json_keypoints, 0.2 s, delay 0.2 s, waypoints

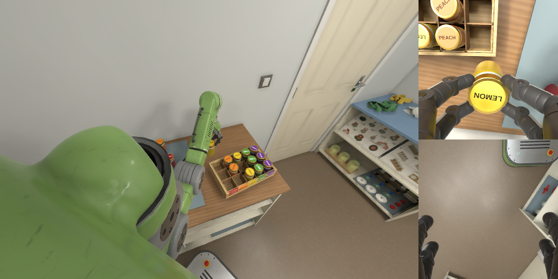R 379 -370 1065, 0 0 -100, 0 100 0, 126, tips 18 -74 147, 18 74 147, -18 74 147, -18 -74 147. L 488 405 1073, 0 1 -100, -93 38 1, 30, tips 19 22 146, 18 -24 146, -18 -24 146, -18 23 146. Base. Head 42 47. Camera 92 54 1669, 50 46 -73, 67 -74 0
{"right": {"points": [379.5, -369.7, 1185.2, 379.2, -442.8, 1065.2, 379.2, -296.7, 1065.1], "thumb": [18.4, -73.8, 146.7], "index": [18.4, 73.6, 146.7], "middle": [-18.4, 73.6, 146.7], "ring": [-18.4, -73.6, 146.7]}, "left": {"points": [488.7, 403.6, 1192.8, 465.5, 414.3, 1072.9, 511.5, 395.4, 1072.7], "thumb": [19.0, 22.2, 146.1], "index": [18.4, -23.6, 146.1], "middle": [-18.4, -23.7, 145.8], "ring": [-18.4, 22.9, 145.9]}, "base": [0.0, 0.0, 0.000], "head": [0.733, 0.822]}

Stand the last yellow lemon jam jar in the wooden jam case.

{"right": {"points": [379.0, -369.8, 1185.3, 378.9, -442.7, 1065.2, 378.9, -296.6, 1065.3]}, "left": {"points": [533.3, 316.4, 1193.5, 517.0, 322.9, 1073.5, 550.0, 309.3, 1073.6], "thumb": [18.8, 5.7, 140.4], "index": [18.4, 0.2, 137.1], "middle": [-18.4, -0.9, 137.1], "ring": [-18.4, -0.7, 137.1]}, "base": [0.1, -0.2, 0.000], "head": [0.730, 0.821]}
